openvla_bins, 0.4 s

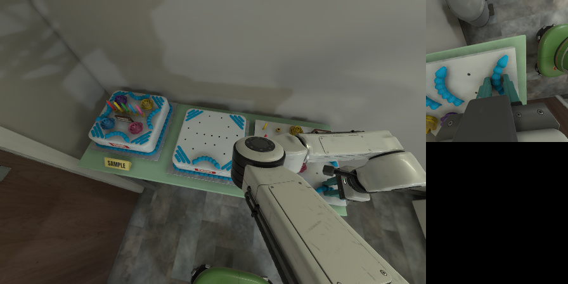R 416 168 546, 0 44 90, -17 88 -43, 28. Base. Head 10 64. Camera 579, 0 -44 -90

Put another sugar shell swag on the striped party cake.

128 128 128 128 128 128 61 128 128 128 128 128
